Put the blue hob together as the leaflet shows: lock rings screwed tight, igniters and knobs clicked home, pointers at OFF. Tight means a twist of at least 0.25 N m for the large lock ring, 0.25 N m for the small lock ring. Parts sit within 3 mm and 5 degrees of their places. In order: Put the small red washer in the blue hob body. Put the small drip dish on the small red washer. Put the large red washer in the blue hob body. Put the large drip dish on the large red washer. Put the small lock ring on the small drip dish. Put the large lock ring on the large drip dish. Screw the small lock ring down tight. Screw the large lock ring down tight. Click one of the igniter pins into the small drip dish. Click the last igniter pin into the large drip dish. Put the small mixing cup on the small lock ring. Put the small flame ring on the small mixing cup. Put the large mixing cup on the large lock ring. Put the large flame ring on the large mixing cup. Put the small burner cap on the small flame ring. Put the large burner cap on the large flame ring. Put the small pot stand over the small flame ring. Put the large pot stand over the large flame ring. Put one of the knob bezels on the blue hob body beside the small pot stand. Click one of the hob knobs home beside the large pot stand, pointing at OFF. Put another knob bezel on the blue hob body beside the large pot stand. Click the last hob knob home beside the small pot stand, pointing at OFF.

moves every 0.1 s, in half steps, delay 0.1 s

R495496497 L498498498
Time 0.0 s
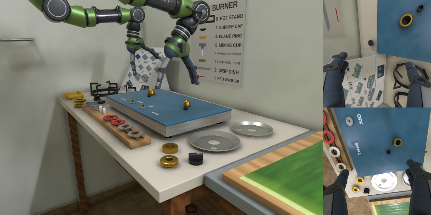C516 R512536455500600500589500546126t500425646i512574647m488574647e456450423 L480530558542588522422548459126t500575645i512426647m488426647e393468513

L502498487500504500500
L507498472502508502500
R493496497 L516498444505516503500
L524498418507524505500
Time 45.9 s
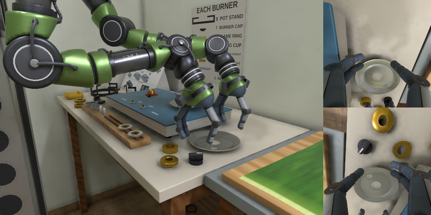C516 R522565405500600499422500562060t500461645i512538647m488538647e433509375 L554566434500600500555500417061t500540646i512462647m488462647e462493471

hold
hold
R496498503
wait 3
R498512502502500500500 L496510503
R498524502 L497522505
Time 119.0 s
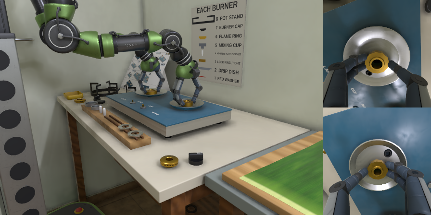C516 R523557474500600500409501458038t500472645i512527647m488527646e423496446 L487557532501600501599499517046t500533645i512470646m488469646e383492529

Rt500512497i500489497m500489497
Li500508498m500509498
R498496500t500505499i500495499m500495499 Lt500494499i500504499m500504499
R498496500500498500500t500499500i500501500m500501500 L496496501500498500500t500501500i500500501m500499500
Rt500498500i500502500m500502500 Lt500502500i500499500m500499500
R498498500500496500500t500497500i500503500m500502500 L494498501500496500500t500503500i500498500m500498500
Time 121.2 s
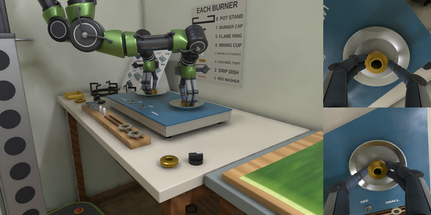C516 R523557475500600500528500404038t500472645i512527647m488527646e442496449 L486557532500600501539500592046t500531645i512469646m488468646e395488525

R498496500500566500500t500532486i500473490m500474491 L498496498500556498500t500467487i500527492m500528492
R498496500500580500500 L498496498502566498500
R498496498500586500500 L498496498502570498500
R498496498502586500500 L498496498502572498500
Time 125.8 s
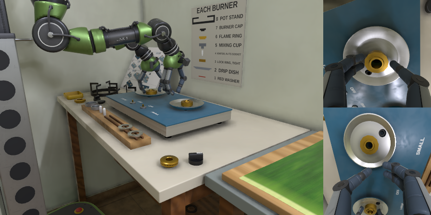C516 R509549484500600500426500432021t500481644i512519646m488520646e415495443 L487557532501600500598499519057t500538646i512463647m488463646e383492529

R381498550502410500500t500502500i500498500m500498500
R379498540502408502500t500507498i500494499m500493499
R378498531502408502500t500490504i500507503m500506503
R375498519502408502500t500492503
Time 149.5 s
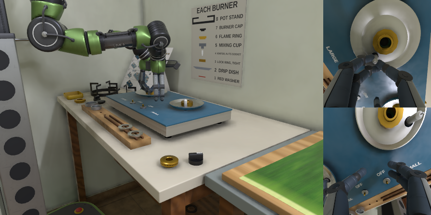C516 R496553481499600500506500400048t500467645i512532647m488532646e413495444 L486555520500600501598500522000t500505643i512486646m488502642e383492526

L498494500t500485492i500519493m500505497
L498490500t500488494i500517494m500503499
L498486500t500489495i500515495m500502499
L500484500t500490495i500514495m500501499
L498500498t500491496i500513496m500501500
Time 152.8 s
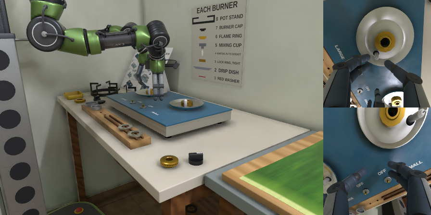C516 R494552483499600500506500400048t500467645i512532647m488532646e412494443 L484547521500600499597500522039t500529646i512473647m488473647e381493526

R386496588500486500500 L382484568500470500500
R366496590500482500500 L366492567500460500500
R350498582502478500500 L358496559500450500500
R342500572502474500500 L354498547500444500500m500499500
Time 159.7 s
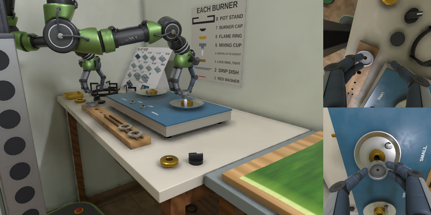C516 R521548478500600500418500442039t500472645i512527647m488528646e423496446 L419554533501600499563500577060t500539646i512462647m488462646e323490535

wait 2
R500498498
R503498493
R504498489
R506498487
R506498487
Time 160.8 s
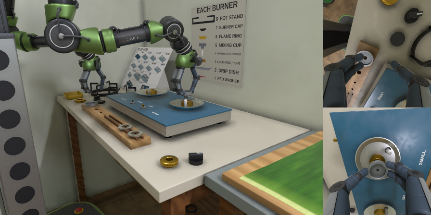C516 R522548475500600500418500442039t500472645i512527647m488528646e424496447 L419554533501600499563500577060t500539646i512462647m488462646e323490535

R502504491
R501508496
R500512498
R500512498
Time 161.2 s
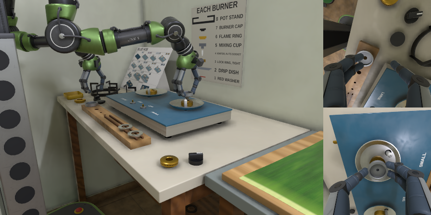C516 R523549474500600500418500442039t500472645i512527647m488528646e424496447 L419554533501600499563500577060t500539646i512462647m488462646e323490535

R498514498
R498514498
R498514500
R498514500
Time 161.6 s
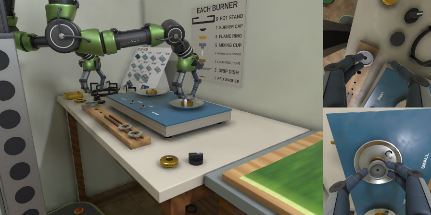C516 R523551474500600500418500442039t500472645i512527647m488528646e424496447 L419554533501600499563500577060t500539646i512462647m488462646e323490535

R498512500
R498510500
hold
hold
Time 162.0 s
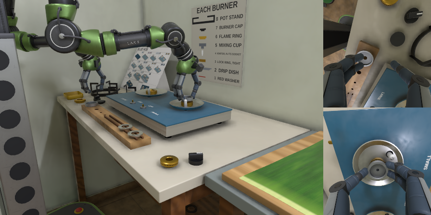C516 R523553474500600500418500442038t500472645i512527646m488528646e424496447 L419554533501600499563500577060t500539646i512462647m488462646e323490535

R500502498
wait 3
R498500498t500505499i500496499m500496499 L496496491
Rt500499500i500499500m500499500 L494494479
R498498498t500498500i500501500m500501500 L493500461
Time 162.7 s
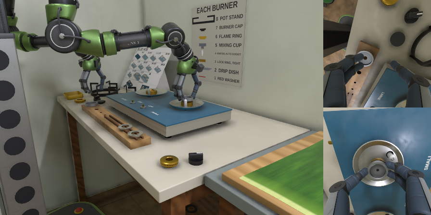C516 R523553474500600500418500442039t500472645i512527646m488529646e424496447 L419554532501600499563500577060t500539646i512462647m488462646e323490536

R498494498t500498500i500503500m500503500 L490512447500502500500
R498476498t500498500i500503500m500503500 L490532447
R497460494t500501500i500501500m500501500 L490546455
R492458469t500498500i500503500m500501500 L493548471
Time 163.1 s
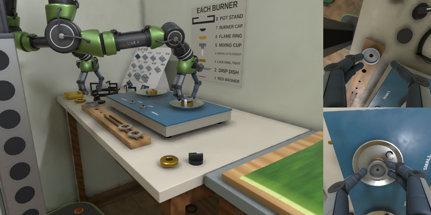C516 R523553474500600500418500442044t500469645i512530646m488531646e424496447 L418556526501600500564500577060t500539646i512462647m488462646e325491539

R485468438m500501500 L495538483
R473482395 L497524492
R465492364t500498500
R459496341
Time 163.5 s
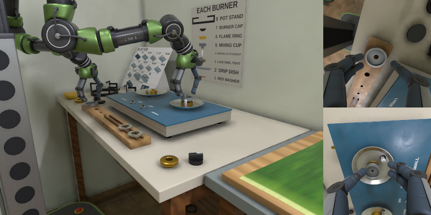C516 R521547464500600500418500442047t500467645i512532646m488532646e420496448 L417562522501600499564500577060t500539646i512462647m488462646e327491541

R456498329
R455500323
R455500321
R455500321
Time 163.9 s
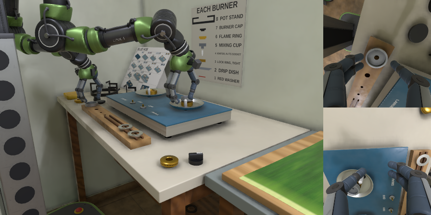C516 R515547441500600501418500442049t500466645i512532646m488532646e418495451 L417563522501600499564500577060t500539646i512462647m488462646e327491540

R455502319
R455510319
R455520323
R461540342
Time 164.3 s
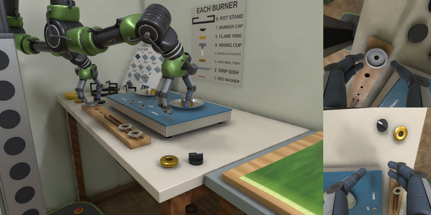C516 R508548410500600501418501442049t500466645i512532646m488532646e427496452 L417563522501600499564500577060t500539646i512462647m488462646e327491540

R468560368
R478580411498502500500
R486592446
R491582475
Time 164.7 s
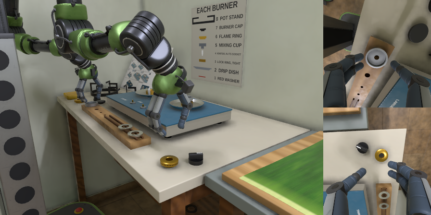C516 R504555392500600501418501442049t500466645i512532646m488532646e432496446 L417563522501600499564500577060t500539646i512462647m488462646e327491540

R494564491
R497538496
hold
hold
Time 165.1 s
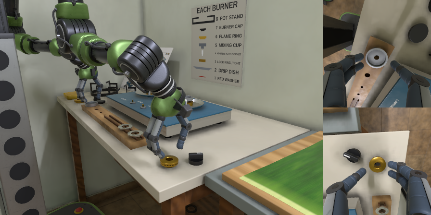C516 R503567389500600500418500443049t500466645i512532646m488532646e434496444 L417563522501600499564500577060t500539646i512462647m488462646e327491540

hold
hold
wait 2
R498514502 L498512500500500502500
R498526502 L498524500
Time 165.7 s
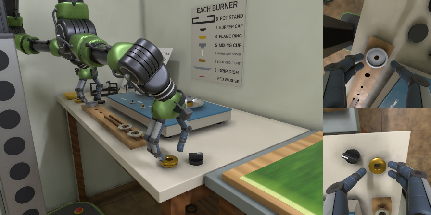C516 R503568389500600500418500443049t500466645i512532646m488532646e434496444 L417563522501600499564500577060t500539646i512462647m488462646e327491540

R498534502 L498532500
R498532500t500503500i500496500m500496500 L500530500t500496500i500504500m500504500
R498522500t500504500i500495500 L500520500t500495500i500505500m500505500
R498512500t500504500i500495500m500496500 L500512500t500495500i500505500m500505500
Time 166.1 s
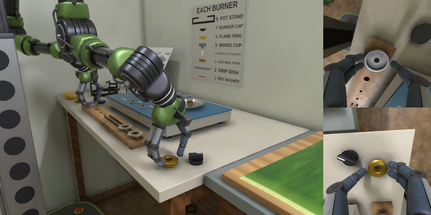C516 R503572389500600500418500443048t500467645i512532646m488531646e435496443 L417567522500600500564501577059t500539646i512462647m488462646e328491540

R498506500t500504500i500495500m500499500 Lt500495500i500505500m500505500
Rt500500501i500499500 Lt500497499i500502500m500501500
Rt500504499i500497499m500497499 L498502500t500494498i500505499m500504499
R498498500t500508498i500494499m500494499 L498498500t500489498i500508499m500508499
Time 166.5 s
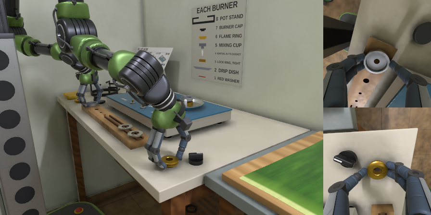C516 R503574389500600500418500443042t500469645i512528647m488529646e435496443 L417568522500600500564500577052t500535646i512466647m488466647e328492540

R498480502t500511497i500493498m500492499 L498482500t500489498
R499456506 L500458500t500488498i500509499m500509499
R504424520i500491498m500492498 L508426501t500489498i500510498
R507398539t500510498 L523400502
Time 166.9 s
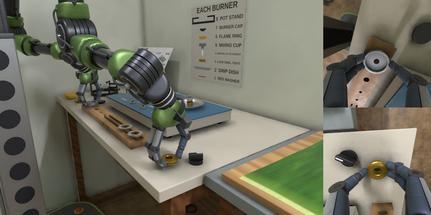C516 R503572389500600500418500443039t500471645i512527646m488528646e434496444 L417566522500600500564501577050t500534645i512466647m488466647e328491540

R513388573 L554390504502504500500
R519390604 L585392507502508500500
R524406632 L618410509500514500500
R527422648 L638426511500522500500
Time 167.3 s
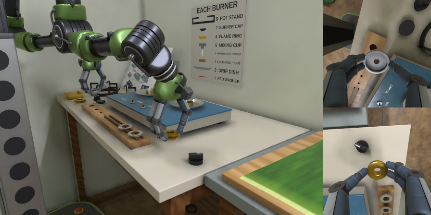C516 R505556398500600500418500443039t500471645i512527646m488528646e429496449 L424551523500600500565500576050t500534645i512466647m488466647e331493538

R529442659 L653446513500528500500
R530456665502498500500 L659460514500534500500
R531468669 L663472513500536500500
R529478672 L663482515502536498500
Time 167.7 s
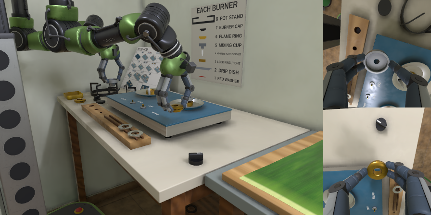C516 R509546421500600499418499443039t500471645i512527646m488528646e420496454 L446541524499600500575501567050t500534645i512466647m488466647e350496530

R529484672 L663488513502532498500
R529490672 L659494514502528498500
R531494671 L642496511500522498500
R531498667 L620502509
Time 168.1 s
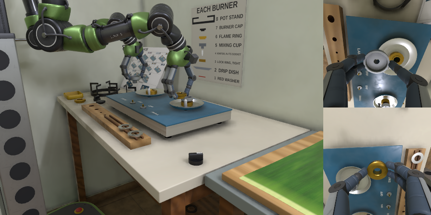C516 R514543448499600499418499442039t500471645i512527646m488528646e415495450 L472539526499600500585501552050t500534645i512466647m488466647e372495527

R527508650 L583520507500508498500
R521518624 L549540503
R514524587 L521548502
R505526552 L506542499
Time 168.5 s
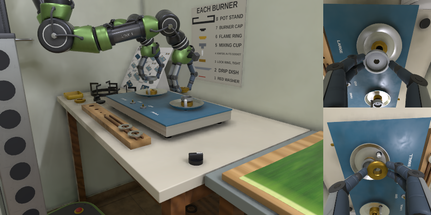C516 R519544472500600499418499442039t500471645i512527646m488528646e420496446 L488542527499600500589501546050t500534645i512466647m488466647e387491526

R503520526 L498528500
hold
hold
hold
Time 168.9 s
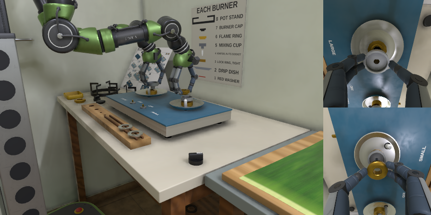C516 R520548478500600500418500442039t500471645i512527646m488528646e422496446 L489548528499600500589500546050t500534645i512466647m488466647e387491526

hold
hold
L498498498
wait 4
R496496499 L496498501
hold
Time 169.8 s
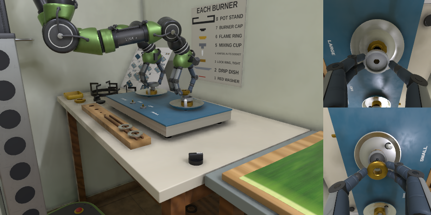C516 R521548478500600500418500442039t500471645i512527646m488528646e422496446 L489548527500600500589500546050t500534645i512466647m488466647e387491526

hold
R496496501
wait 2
L496496503
L493496505
L492498510
L490498510
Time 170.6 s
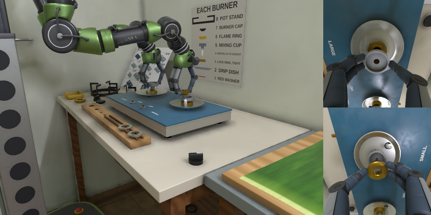C516 R520548478500600500418500442039t500471645i512527646m488528646e422496446 L489548528500600500589500546050t500534645i512466647m488466647e387491526

L492498512
L492498512
L490498514
L490498512
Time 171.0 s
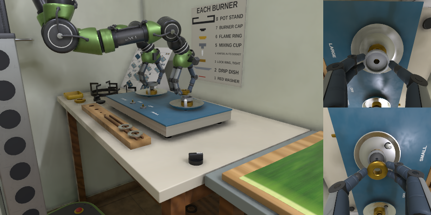C516 R520548478500600500418500442039t500471645i512527646m488528646e422496446 L488548530500600500589500546050t500534645i512466647m488466647e386491527

L492500510
L493504507
L494508503
L496512501
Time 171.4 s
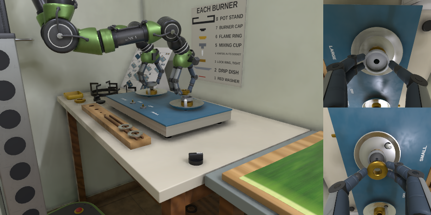C516 R520548478500600500418500442039t500471645i512527646m488528646e422496446 L487548531500600500589500546050t500534645i512466647m488466647e385491527

L498512500
L498512500
L498512500
L496512501
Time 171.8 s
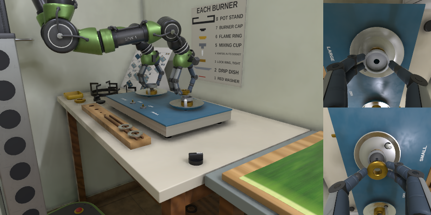C516 R520548478500600500418500442039t500471645i512527646m488528646e422496446 L487550531500600500589500546050t500534645i512466647m488466647e385491527

L496512501
L496512501
L498510500
hold
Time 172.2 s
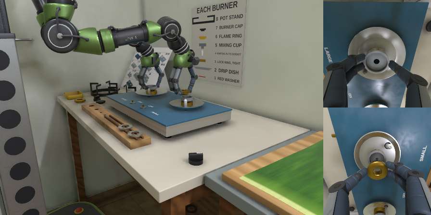C516 R520548478500600500418500442039t500471645i512527646m488528646e422496446 L487552531500600500589500546050t500534645i512466647m488466647e385491527

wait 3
Lt500495499i500505499m500505499
Lt500499500i500501500m500501500
L496496499t500501500i500499500m500498500
Lt500502500i500497500m500497500
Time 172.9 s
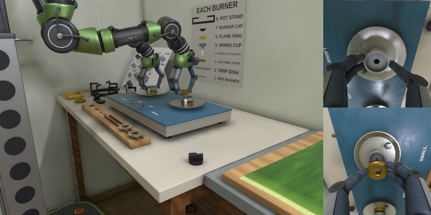C516 R520548478500600500418500442039t500471645i512527646m488528646e422496446 L487553531500600500589500546052t500535645i512466647m488466647e385491527

Lt500503500i500496500m500496500
Lt500503500
Lt500503500
L498498500
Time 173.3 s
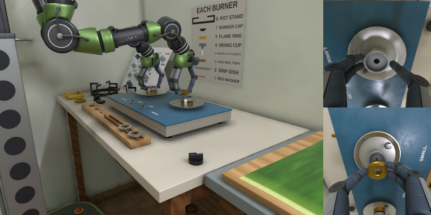C516 R520548478500600500418500442039t500471645i512527646m488528646e422496446 L487553531500600500589500546059t500538645i512462647m488462647e385491527

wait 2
R498498498
R501498494
R502498489
R504498489
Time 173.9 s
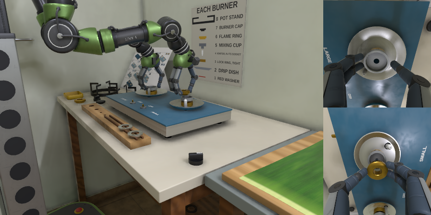C516 R521548478500600500418500442039t500471645i512527646m488528646e422496446 L487553531500600500589500546060t500539645i512462647m488462647e385491527

R506498487
R506498489
R506498487
R506498487
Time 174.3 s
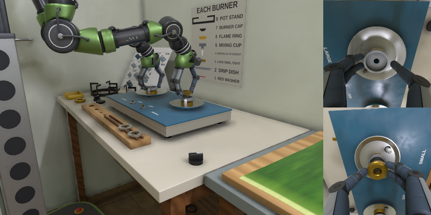C516 R522548476500600500418500442039t500471645i512527646m488528646e423496446 L487553531500600500589500546060t500539645i512462647m488462647e385491527

R504500489
R501504494
R499508496
R498510498
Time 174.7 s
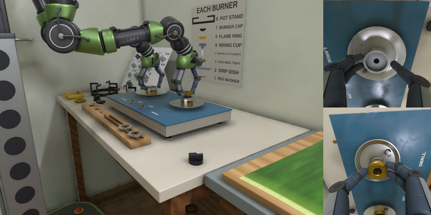C516 R523549474500600500418500442039t500471645i512527646m488528646e424496447 L487553531500600500589500546060t500539645i512462647m488462647e385491527

R498510500
R498510500
R498510500
hold
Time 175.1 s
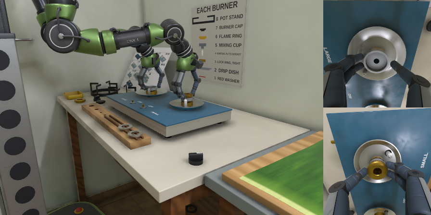C516 R523551474500600500418500442039t500471645i512527646m488528646e424496447 L487553531500600500589500546060t500539645i512462647m488462647e385491527

hold
hold
Rt500508498i500494499m500494499 L496478501
R496498501t500503500i500498500m500498500 L490460502t500501500
Rt500499500i500501500m500501500 L465458510500498498500
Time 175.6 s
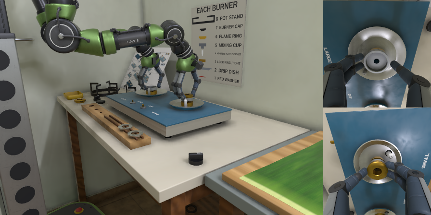C516 R523551474500600500418500442039t500471645i512527646m488527646e424496447 L487552531500600500589500546060t500539645i512462647m488462647e385491527

R496494499t500498500i500502500m500502500 L433468520500494498500
R496478499t500497500i500503500m500503500 L394482534500486500500
R496460503 L366492543498478500500
R497446515498498500500i500502500m500502500 L349496550500468500500
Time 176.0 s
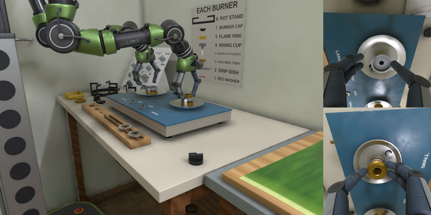C516 R523551474500600500418500442044t500468645i512529647m488530646e423496447 L479547534500600500587500549061t500540645i512462647m488462647e377494528

R498444535498496498500i500502500m500502500 L341498552500458500500
R499456563500486500500i500502500 L339498552500450500500
R499470592500476500500i500502500 L341498552500444502500
R499484614500460500500 L343500551500440502500
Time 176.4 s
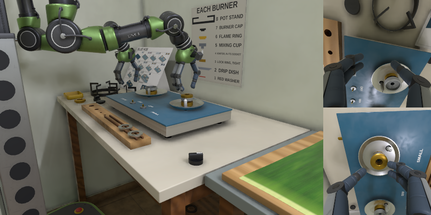C516 R523542480500600500421500439048t500467645i512532647m488532646e427496447 L452547542501600500574500568061t500540645i512462647m488462647e350496529

R497492627500446500500 L345500551500438502500
R498498633502438500500t500499500 L344504549500440502500
R498504633502434500500 L342506549500442500500
R498514633502438500500 L340514550500446500500
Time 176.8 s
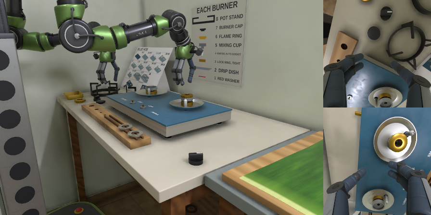C516 R523541497500600499437499423048t500467645i512532647m488532646e433496449 L432547550501600499552500586061t500540645i512462647m488462647e336494527

R497526629502446500500 L340524550502450502500
R496542611502462500500 L344542549502460502500
R497552586502476500500 L352560545502468502500
R498552555 L376578535
